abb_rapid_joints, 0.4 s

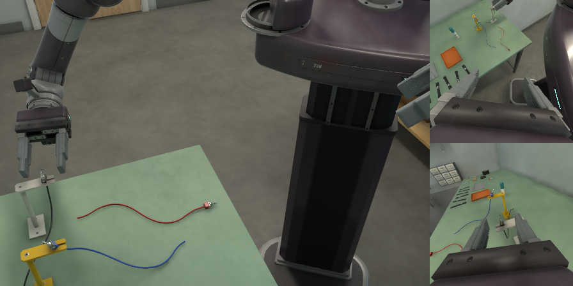R joints 77 81 16 53 -109 -81 -150, 359 -564 1041, 87 40 -29, 42 -91 -1, 56. L joints 1 -7 26 140 74 45 13, 274 40 1248, 9 -68 -73, -97 10 -20, 94. Torso joints 931. Camera 864 -91 1638, -72 -20 -66, -26 97 0
T_ROB_R: MoveAbsJ [77.3,80.7,16.4,53.0,-108.8,-81.1,-150.0], vmax, fine, tool0;
T_ROB_R: g_MoveTo 56.3;
T_ROB_L: MoveAbsJ [1.3,-7.1,25.8,140.3,73.8,44.9,12.9], vmax, fine, tool0;
T_ROB_L: g_MoveTo 94.0;
Set_torso [931.3];

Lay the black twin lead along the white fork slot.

T_ROB_R: MoveAbsJ [81.6,67.7,17.9,61.2,-120.4,-72.9,-146.2], vmax, fine, tool0;
T_ROB_R: g_MoveTo 69.2;
T_ROB_L: MoveAbsJ [1.4,-7.1,25.7,140.3,73.8,44.9,12.9], vmax, fine, tool0;
